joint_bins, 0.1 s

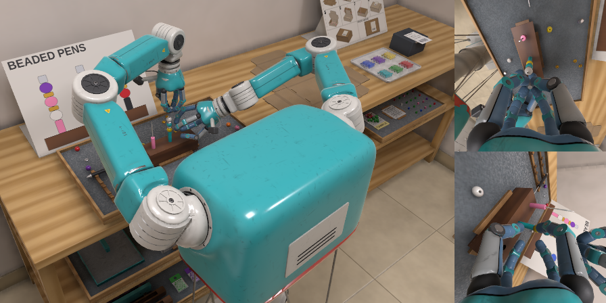R joints 81 62 -81 132 33 -37 108, 443 -49 122, 49 69 -53, 80 -10 60, 31, tips 0 -22 123, 22 0 123, 0 22 123, -22 0 123. L joints 111 22 -77 72 -72 92 100, 462 -30 195, -1 -1 -100, 89 45 -1, 8, tips 0 10 123, 11 0 123, 0 -11 123, -10 0 123. Torso joints 336. Base. Camera -418 564 930, 56 -52 -65, -65 -76 6

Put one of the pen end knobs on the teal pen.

128 128 128 128 128 128 128 62 128 128 128 128 128 128 128 128 128 128 128 128 127 129 128 130 128 127 129 0 128 128 128 128 128 128 128 128 128 128 128 128 128 128 128 128
